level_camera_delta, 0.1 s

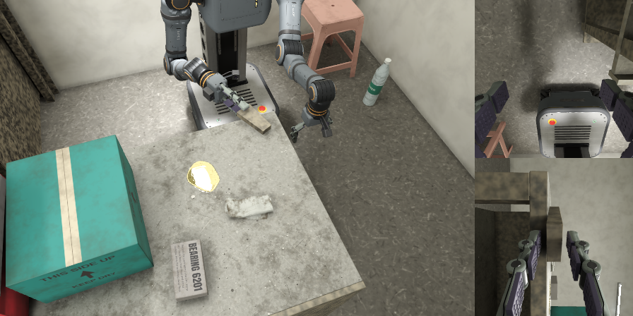R 21 802 697, 66 0 -75, 0 -100 0, 32. L 261 992 739, 0 100 0, -95 0 -32, 106. Camera 1590, 1 84 55, 100 -1 0

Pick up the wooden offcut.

R500500500500500500468 L500500500500500500500
